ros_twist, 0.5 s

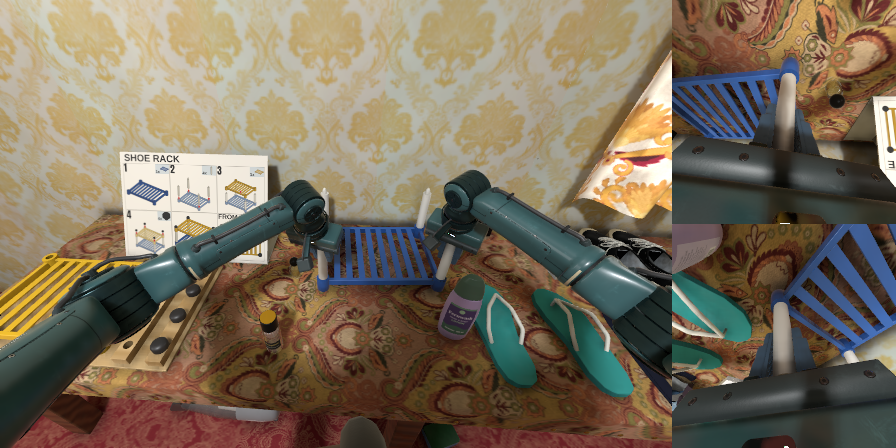R 606 -223 112, 22 -13 -97, 56 83 1, 22. L 586 74 113, 35 -10 -93, 28 96 0, 22. Base. Camera 116 7 562, 80 6 -60, 8 -100 0

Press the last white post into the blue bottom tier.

right_twist: {linear: {x: 0.000, y: 0.000, z: -0.028}, angular: {x: 0.00, y: 0.00, z: 0.00}}
right_gripper: {position: 0.001}
left_twist: {linear: {x: 0.000, y: 0.000, z: -0.026}, angular: {x: 0.00, y: -0.01, z: 0.00}}
left_gripper: {position: 0.000}
cmd_vel: {linear: {x: 0.000, y: 0.000}, angular: {z: 0.000}}
